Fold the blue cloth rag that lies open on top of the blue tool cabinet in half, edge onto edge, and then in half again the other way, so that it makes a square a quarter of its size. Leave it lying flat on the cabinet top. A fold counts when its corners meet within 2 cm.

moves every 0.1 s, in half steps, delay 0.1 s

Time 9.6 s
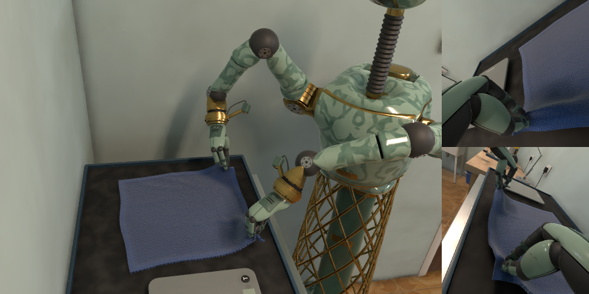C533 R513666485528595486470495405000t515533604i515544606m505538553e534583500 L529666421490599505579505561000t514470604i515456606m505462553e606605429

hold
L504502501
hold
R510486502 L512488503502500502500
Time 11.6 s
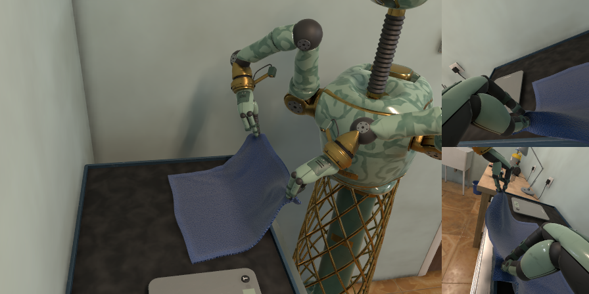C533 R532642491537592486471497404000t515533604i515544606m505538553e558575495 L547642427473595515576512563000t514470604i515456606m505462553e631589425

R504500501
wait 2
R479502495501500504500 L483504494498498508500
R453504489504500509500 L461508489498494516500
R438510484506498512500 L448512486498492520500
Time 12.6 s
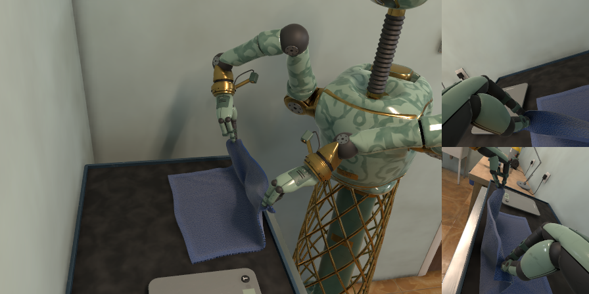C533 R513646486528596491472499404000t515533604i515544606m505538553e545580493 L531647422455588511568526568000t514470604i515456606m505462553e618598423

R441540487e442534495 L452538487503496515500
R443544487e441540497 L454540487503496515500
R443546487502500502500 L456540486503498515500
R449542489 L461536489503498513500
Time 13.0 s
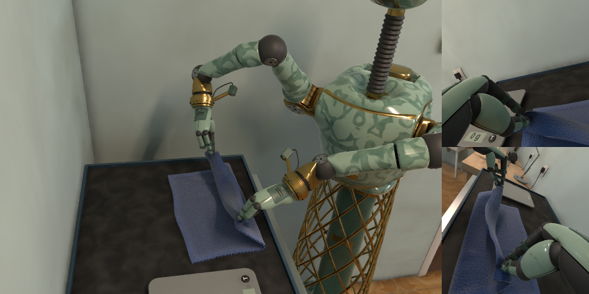C533 R501654483526596492472499404000t515533604i515544606m505538553e536586492 L520654420446583511564532570000t514470604i515455606m505462553e612608422

R457534490 L467532491502498511500
R469526493 L475524492
R479518495 L482516496
R490508498502500502500 L492506498
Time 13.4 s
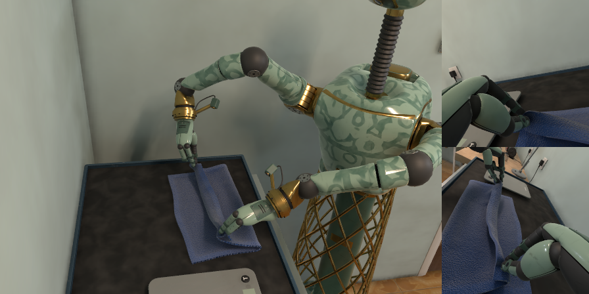C533 R490662481526596492472500404000t515533604i515544606m505538553e527593493 L511661417440579512561535571000t514470604i515455606m505462553e606618423

hold
R504498501500500502500
hold
R504500501
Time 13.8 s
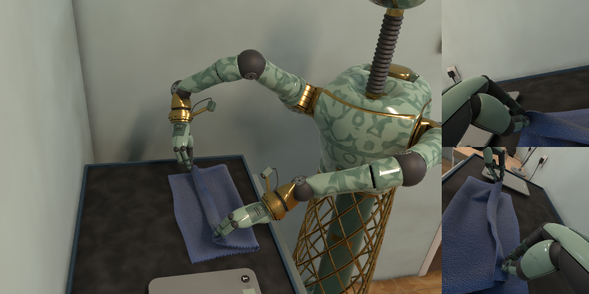C533 R488663481525597493472500404000t515533604i515544606m505538553e526594493 L510662417440579512561535571000t514470604i515455606m505462553e604619424

hold
L505500503
L507500504
hold
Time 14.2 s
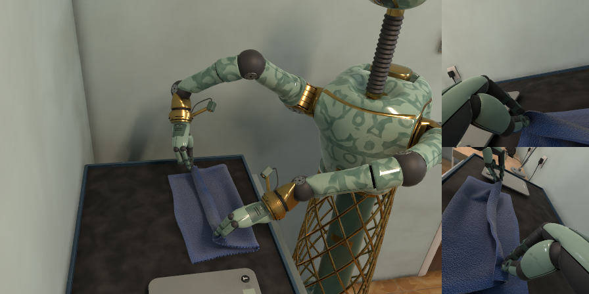C533 R488663481525597493472500404000t515533604i515544606m505538553e526594494 L510662417440579512561535571000t514470604i515455606m505462553e604619424

hold
hold
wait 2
R491502496 L506508499
R476506490 L505516497
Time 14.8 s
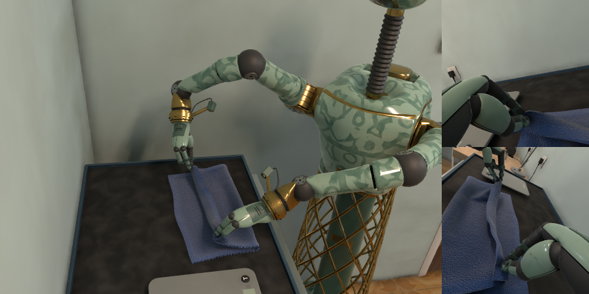C533 R488663481525597493472500404000t515533604i515544606m505538553e526594494 L510662417440579512561535571000t514470604i515455606m505462553e604619424

R472514488 L503522497
R476520490 L502524500
R487526495 L503522503
R496526499 L504518501
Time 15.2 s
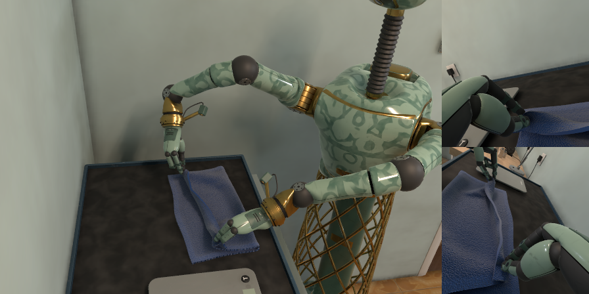C533 R482666478525596493472500404000t515533604i515544606m505538553e522599494 L510666416440579512561535571000t514469604i515455606m505462553e604623424

R502516500
L508502502
L508500502
hold
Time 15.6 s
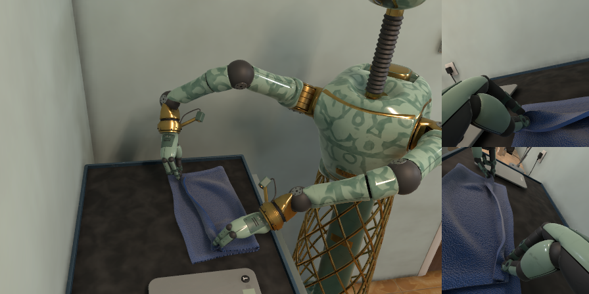C533 R481670478525597493472500404000t515533604i515544606m505538553e521602495 L509669416440579512561535571000t514469604i515455606m505462553e603625425

Lt501484494
Rt499508497i501491496m500499502 Lt500492497i501509496m500500502
Rt498492500i499509500m500498506 Lt499507500i499492500m500501506
Rt498480500i498520500m500500507 Lt499517500i498480500m500500507
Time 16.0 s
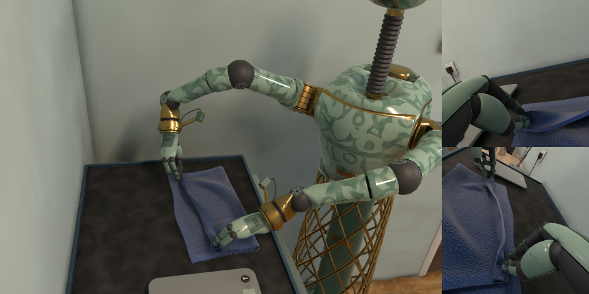C533 R481670478525597493472500404000t515533604i514545606m505537554e520602495 L509669416440579512561535571000t514470604i514455606m505463554e603625425

Rt498478500i499522499m500500508 Lt499519500i498478499
Ri499517499m500500504 Lm500499503
Rt499493500m500500503 Lt500507500i500493499m500500502
Rt500498500m500500501 Lt500502500m500501502
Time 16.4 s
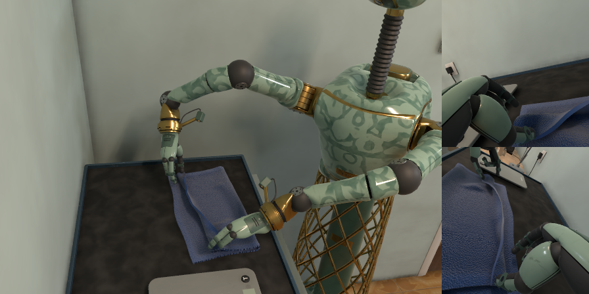C533 R481670478525597493472500404027t513512604i513566605m505537562e521602495 L509669416440579512561535571027t513487604i512433605m505462561e603625425

hold
Ri500500501
hold
R506496501 L505496503
R506494501i500499500 L505492503
R504494501e497510493 L506490501
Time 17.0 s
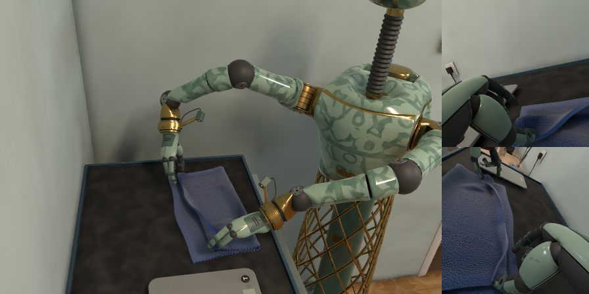C533 R481669478525597493472500404027t513512604i513567606m505537562e521602495 L509668416440579512561535571027t513488604i513433605m505463562e603625425

R504494501 L506490501
R504494501 L506490501
R504490499 L506490501
R505466495 L508480502
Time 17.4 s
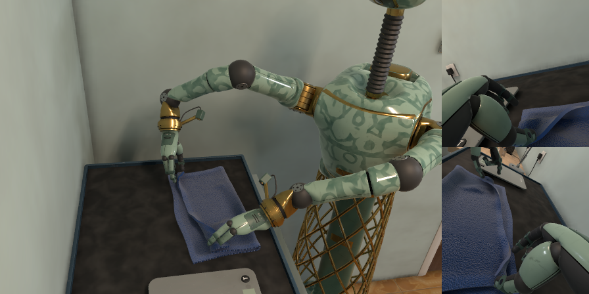C533 R481668478525597493472500404027t513512604i513566606m505537562e521601494 L509666416440579512561535571027t513488604i513433605m505463562e603623425

R509444488 L508470502
R520442457499494504500 L514462503
R527454424498486508500 L521460507500498498500
R532470405498482508500e531506456 L527466508502498490500
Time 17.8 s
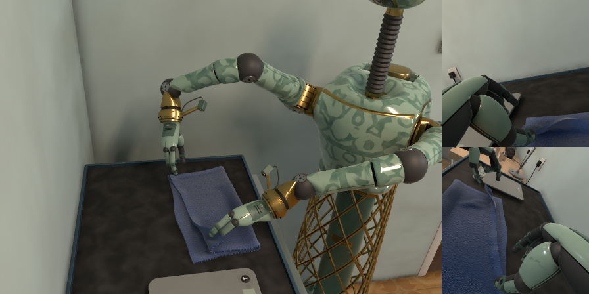C533 R484657468523597494477499403027t513512604i513566606m505537562e527595490 L511658417441580512561535572027t513488604i513433605m505463562e605615424

R533480399498482508500 L531474509502496482500e503454515
R534488397498482508500 L536482512501496478500
R533490399496482509500 L542490516501496476500
R535498399496484509500 L544498516503496478500
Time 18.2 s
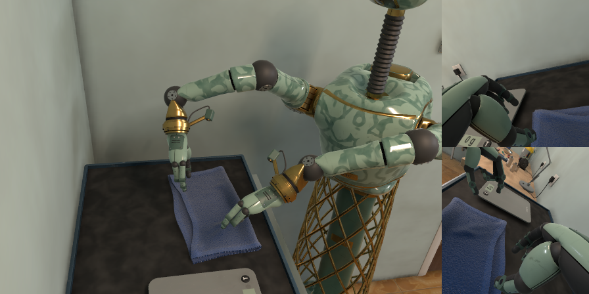C533 R490654445517598496491497400027t513512604i513566606m505537562e534598481 L518654418453588511563524574027t513488604i513433605m505463562e607604427

R535506401496484507500 L544504516502496480500
R531514407496484507500 L538512513502496482500
R527520416496488507500 L533518509502498484500
R524520432497490505500 L527520508501498488500
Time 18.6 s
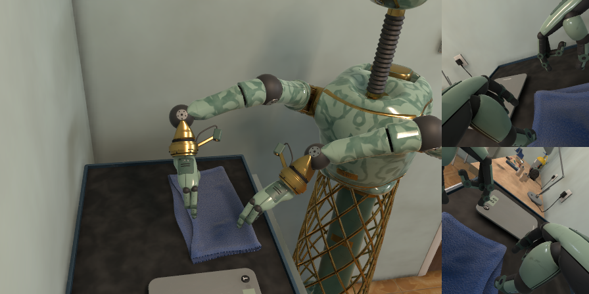C533 R496655427513599496502496400027t513512604i513566606m505537562e535603477 L525656421464593511563515576027t513488604i513433605m505463562e609600428

R520518449497492503500 L523516507500498492500
R512510476 L515510507
R507502497 L507502504500500498500
L505500503
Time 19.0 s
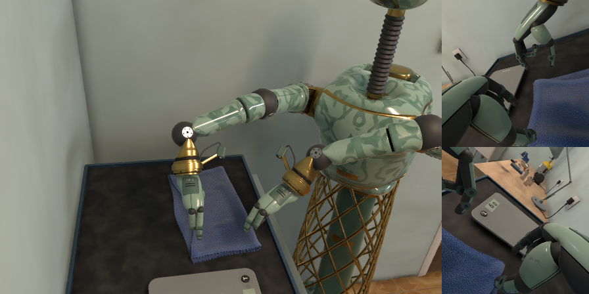C533 R498659417511599496506495400027t513512604i513566606m505537562e533611474 L529659421469594511563512576027t513488604i513433605m505463562e610600428

hold
hold
R507500504
hold
L504500499
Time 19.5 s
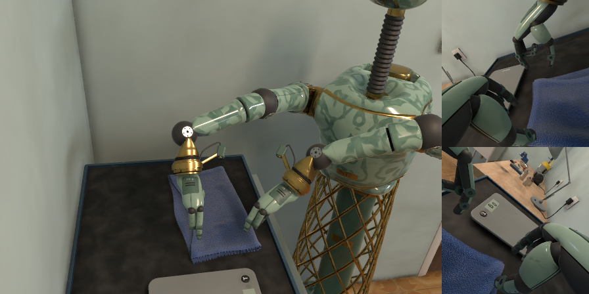C533 R498658417511599495506495400027t513512604i513566606m505537562e533611474 L529659422469594511564511576027t513488604i513433605m505463562e610600428

hold
hold
hold
R508524510 L507526506t500496500i500504500
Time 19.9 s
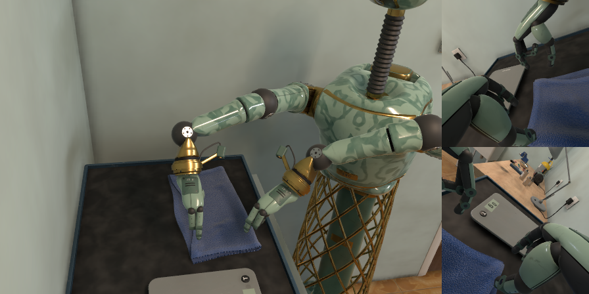C533 R498658417511599495506495400027t513512604i513566606m505537562e533611474 L529659421469594511564511576027t513488604i513433605m505463562e610600428

R507550514 L510550508
R506558512 L510558508t500499500i500500501
R506552510e495536493 L509552506t500495500i500504500
R506540508 L507540506t500498500i500502500
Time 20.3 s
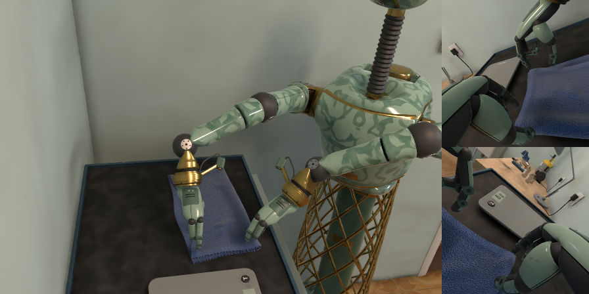C533 R498668419511599495506495400027t513512604i513566606m505537562e533613473 L530669422469594511564512576024t513485604i513435605m505463562e608603427

R507528506 L505528503t500494499i500506499
R507512506 L506516501t500501500i499500500
Lt500501500i500500501
hold
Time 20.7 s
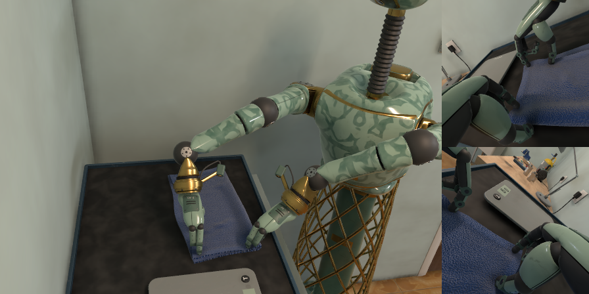C533 R498673419511599495506495400026t512513604i513567606m505537562e533616473 L530673423469594511563512576018t514481604i512438605m505463562e606608426

Lt499503501
Lt499504501i500499500
L502508500t498504501
Rt502498501 L502512500
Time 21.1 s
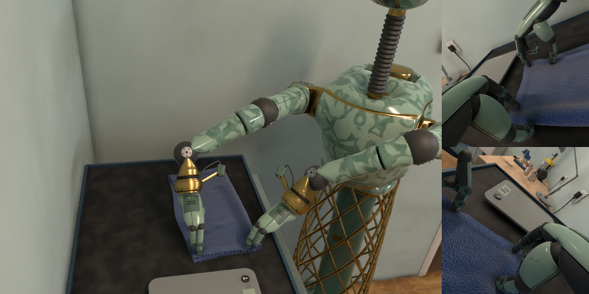C533 R498673419511599496506495400026t512513604i513567606m505537562e533617473 L530673423469594511563512576018t514482604i513438606m505464562e606608426

R502508500500500500500
R502508500 Lt497505500i499499499
Rt502497500 Lt496506500
Ri499500499 Lt496507501
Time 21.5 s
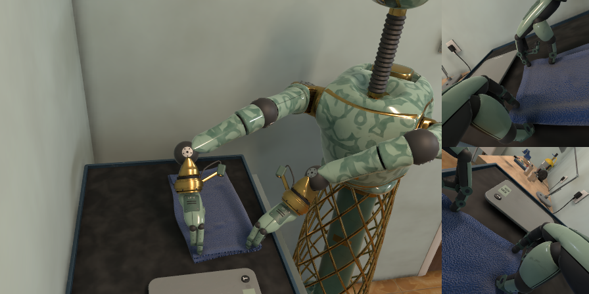C533 R498672419510599496506495400026t512513605i513566606m505537562e533617473 L530673423469594512563512576018t514481604i513437605m505464562e606608426

Lt496507501
Rt503497500
Rt502502500i500496500 Lt497501501i500503501
Rt501504501 Lt498498501i500504501
Ri501495501 L502510500t498497500
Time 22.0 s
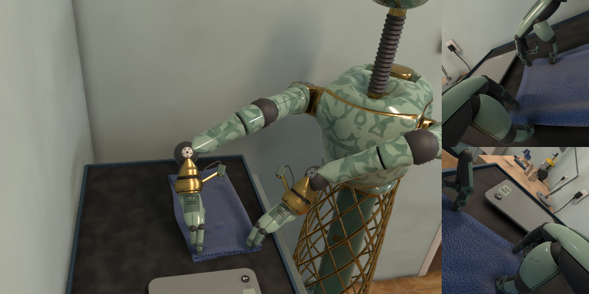C533 R498673419510599496506495400024t512514604i512564605m505537562e533617473 L530673423469594512563511576017t514481604i512438606m505464562e606608426

Rt501504500i501496500 L500510500t498497500i500506500
Rt501505500i500496500 Lt498496500i500507500
Rt501505500i500495500 Li500508499
Rt501505500 Li501508499
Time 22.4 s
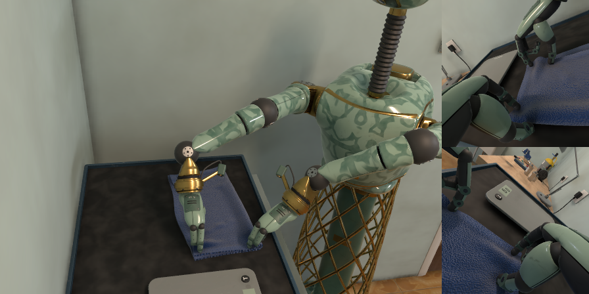C533 R499673420511599496506495400019t512516605i513560605m505537562e533618473 L530673423469594512563512576014t514479605i512442606m505464562e606608426

Rt501505500i500496500 Lt498495500i501508500
Rt501505500i500495500 Lt498495500i501507500
Rt501505500i500495500 Lt498495500
Rt501506500i500495500 Lt498494500i500502499
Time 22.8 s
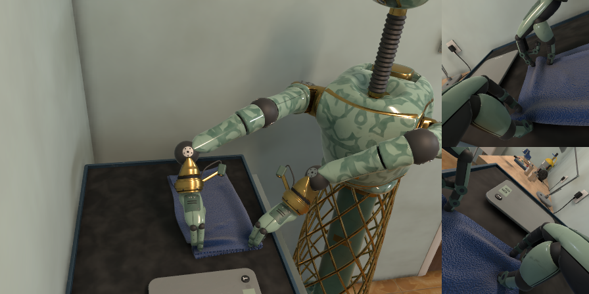C533 R499673420511599496506495400015t512519605i513556605m505537562e533618473 L530673423469594511563512576009t514476605i513446607m505464562e606608426

Rt500506500i500495500 Lt499493500
Rt500506500i500495500 Lt499493499
Rt500506500i500494500 Lt499492499
Rt500507500i501494500 Lt498492499
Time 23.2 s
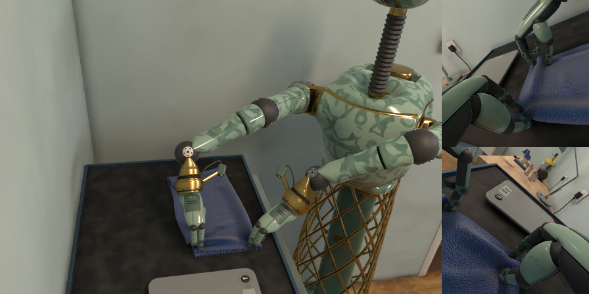C533 R499672420511599496506495400008t513523605i513551606m505537562e533618473 L530673423469594511563512576003t514470605i513446606m505464562e606608426

Rt500507500i501493500
Rt500502499i501493499 Lt499494500
Ri501492498 Lt499494499
Rt500503499i501494499 Lt500493499
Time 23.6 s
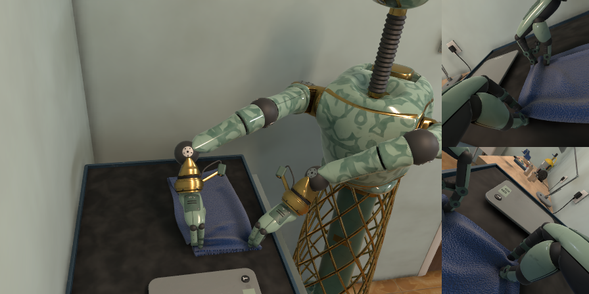C533 R499672420511599496506495400004t513525605i514547606m505537562e533618473 L530673423468594511563512576000t513466605i513446606m505464562e606608426

Rt500512498i501490497m500500499 Lt500493497i501507498
Rt501518495i502485494m500500497 Lt500488495i501512496m500500498
Rt501523493i503482492 Lt501483492i502518493m500500497
Ri504482492m500500497 Lt501483493i502518494
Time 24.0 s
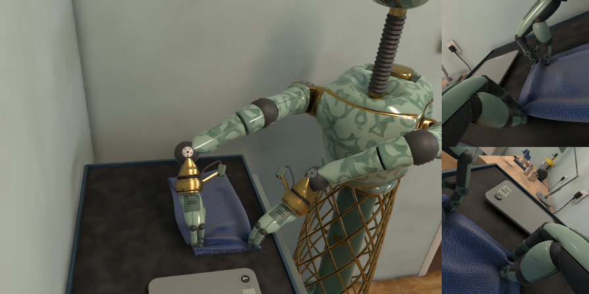C533 R498673419511599496506495400002t513526605i514544606m505537561e533618473 L530674422468594511563512576000t513463604i513447605m505463561e606608426

Rm500500497 L502508502m500500497
L500508502m500500497
Rm500500497 L498508502
R502508500 L498508502i503517494m500500497
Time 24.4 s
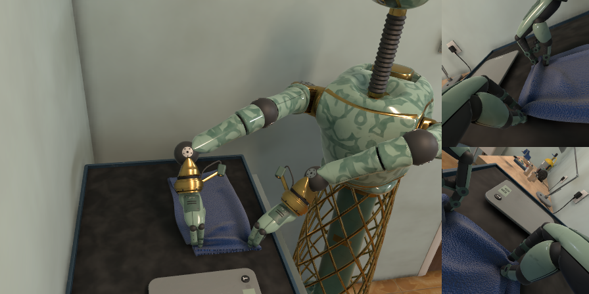C533 R499673419511599496506495400001t513527605i514545606m505537557e533617473 L530673422468594511563512576000t513463605i513448605m506463558e606608426

Rt502520493m500500498 L496508501
Rm500500498 L496508501m500500498
R502508500m500500498 L496508499m500500498
Rm500500498 L496508499m500500498
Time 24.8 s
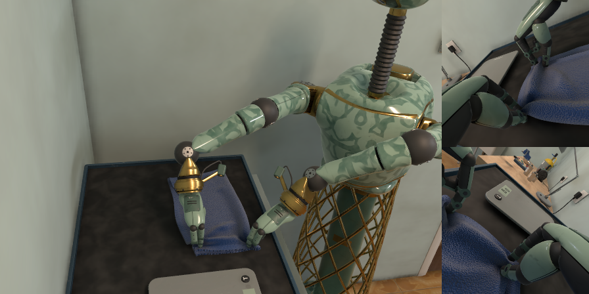C533 R499673419511599496506495400001t513527605i514545606m505537555e533617473 L529673422469594511563512576000t513463605i513448605m506463555e605609427

Rm500501498 Lm500499498
hold
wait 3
R502504500 L500506502
R502494502 L500496502
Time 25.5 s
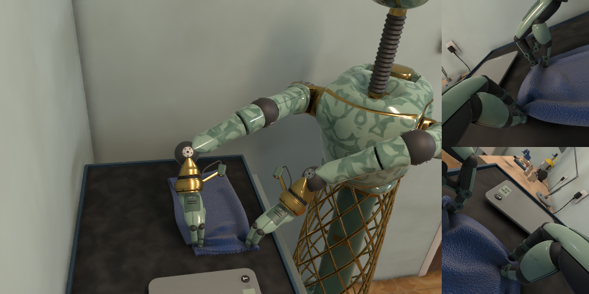C533 R499672419511599496506495400001t513527605i514545606m505538553e533617473 L529673422469594511563512576000t513463605i513448605m506462553e605609427

R501480504 L499480504
R503464507 L500464508
R506456512 L503458513t501489495i502512496
R510468512 L508470510t500493497i501508497
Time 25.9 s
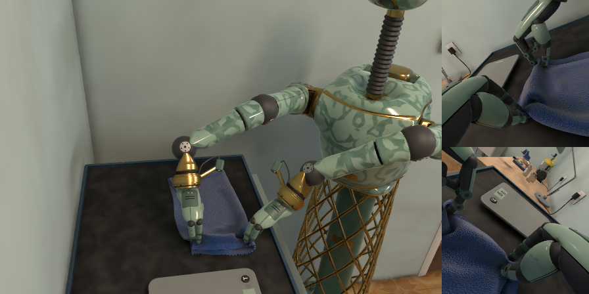C533 R497667420511599496506495400001t513527605i514545606m505538553e535612473 L527668423469595511563511576000t513463605i513448605m506462553e606604429

L509488506
Li501508498
hold
hold
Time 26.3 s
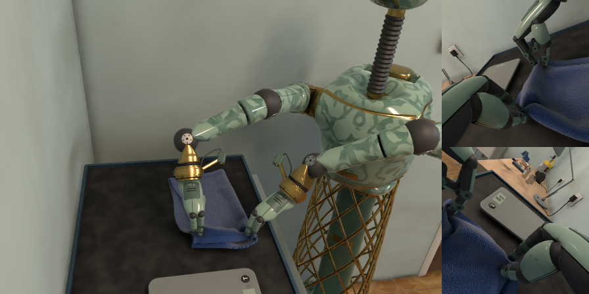C533 R498665421511599496506495400001t513527605i514545606m505538553e535611473 L528666424469594511563512576000t513463604i513448605m506462553e607603429

hold
hold
hold
Lm500500501
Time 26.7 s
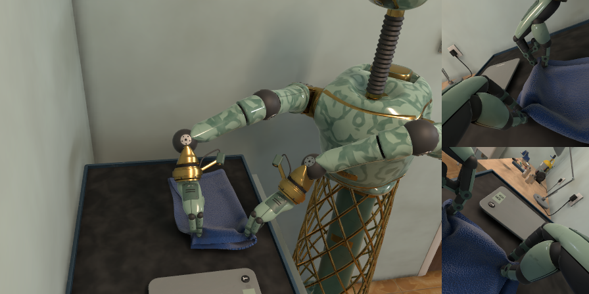C533 R498665420511599496506495400001t513527605i514545606m505538553e535611473 L528666423469594511564511576000t513464604i513448605m506462553e607603429

R507500504
hold
hold
hold
R505480503 L504478501502500500500
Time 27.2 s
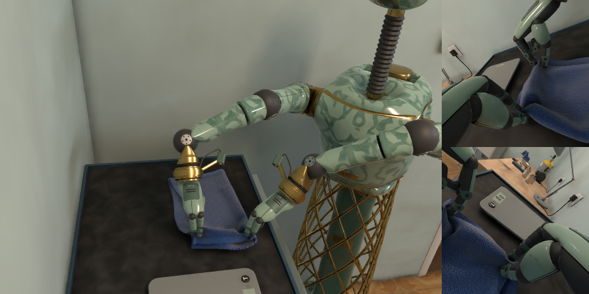C533 R498665420511599496506495400001t513527605i514545606m505538553e535611473 L528666423469594511563512576000t513464604i513448605m506462554e607603429

R507458504498500502500 L506456501503500503500
R509442504495500503500 L506440501503502503500
R510436502495500503500 L508434500506502501500
R510438502495500503500 L507434497508502502500
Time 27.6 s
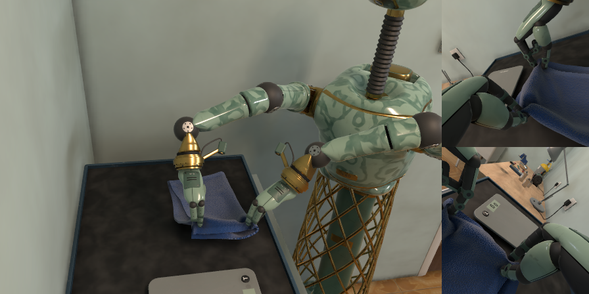C533 R498654420509599493506493400001t513528605i514545606m505538553e537605475 L528654423468594515564510576000t513464604i513448605m506462554e611598429

R508444502493500505500 L504440499509502504500
R506454499493500505500 L504450499509502504500
R506464499495500503500 L504460499507502504500
R508478502 L504478499
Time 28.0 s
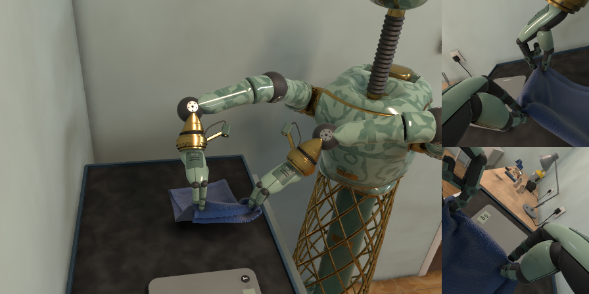C533 R499643419507599489507488401001t513528605i514545606m505538553e538600476 L528642423466592521565506576000t513464604i513448605m506462554e614596428

Re497510495
R505500505
hold
hold
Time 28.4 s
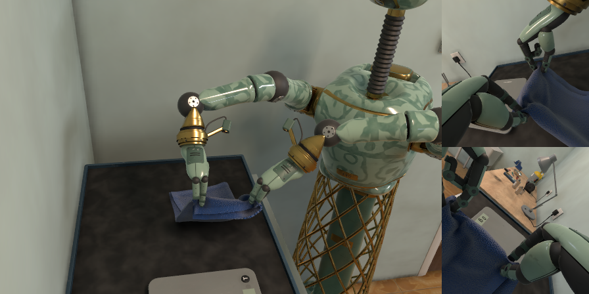C533 R499642420507599489506488401001t513528605i514545606m505538553e539600476 L528642423466592521565506576000t513464604i513448605m506462554e615595428

hold
R508500502 L505500503
hold
R507500504
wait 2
